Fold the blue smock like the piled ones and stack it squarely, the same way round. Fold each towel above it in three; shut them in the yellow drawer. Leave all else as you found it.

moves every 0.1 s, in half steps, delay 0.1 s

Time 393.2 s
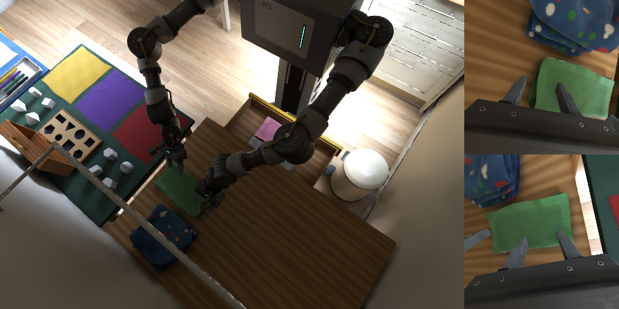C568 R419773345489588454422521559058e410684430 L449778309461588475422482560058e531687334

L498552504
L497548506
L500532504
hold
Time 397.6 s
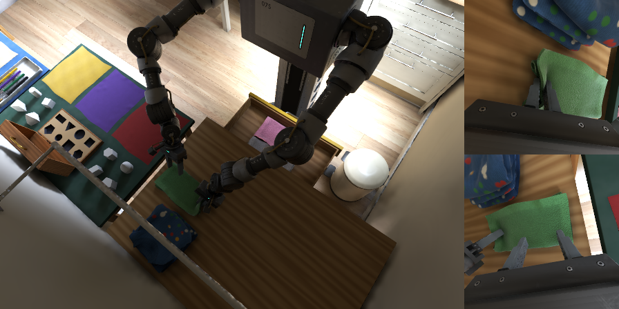C568 R419773345489588454422521559058e410684430 L444788313448584485426464557010e533698336

L500504500
hold
L506502497500500500497
L519498494
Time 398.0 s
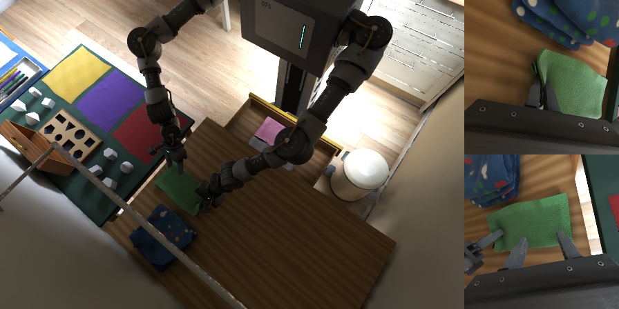C568 R419773345489588454422521559058e410684430 L444788313447584484426464557007e532698337

L534496488500500498497
L545498481
L551500476e540486467
L553500476
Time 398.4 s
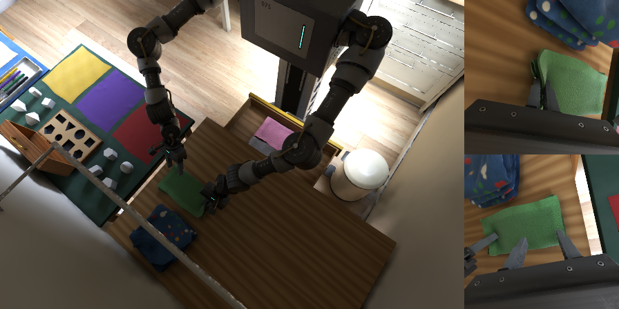C568 R419773345489588454422521559058e410684430 L450788310448584484426464557007e538697332

L545500481
hold
hold
hold
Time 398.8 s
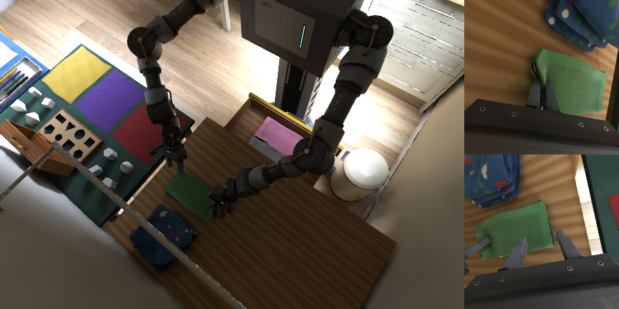C568 R419773345488588454422521559058e410684430 L457788308448584485426464557007e545695327

L500500500
R498502498
R494518487502500502500
R487538474
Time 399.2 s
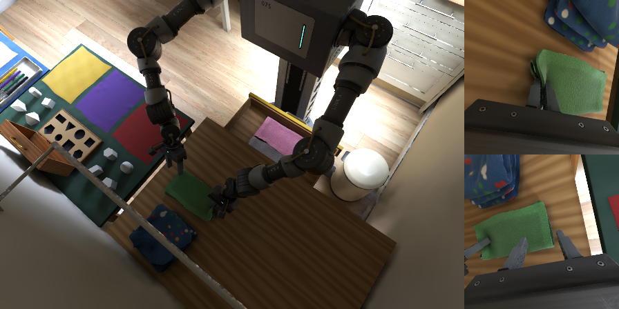C568 R419773345489588454422521559058e410684430 L457788308448584485426464557007e546695327

R482548468503500504500
R480550467
R489550478
R497550494500500502500
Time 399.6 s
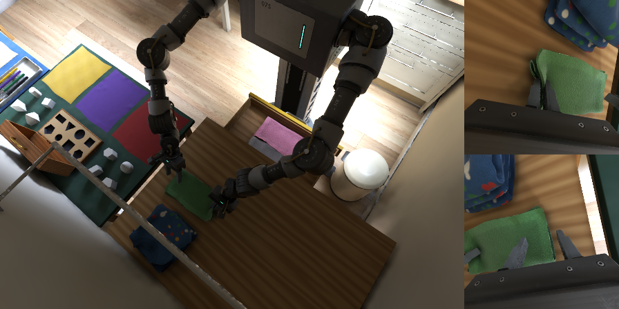C568 R415783338487588455422518559058e416689424 L457788308448584485426464557007e545695327

R500534500
hold
hold
hold
R504502497499500496492
